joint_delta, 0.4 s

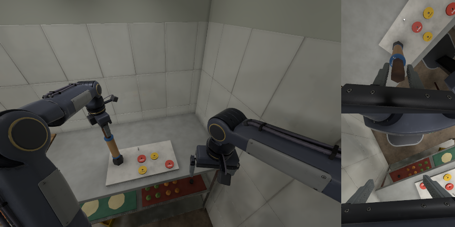R joints -41 1 -4 112 -16 79 42, 295 -107 1121, 0 0 -100, 0 100 0, 110. L joints -5 22 -18 77 -13 78 131, 486 352 1093, 0 0 -100, -63 -77 0, 39. Torso joints 532. Base. Camera 58 7 1559, 78 6 -62, 8 -100 0

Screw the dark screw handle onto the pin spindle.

L499500499500500500504461 B500500500
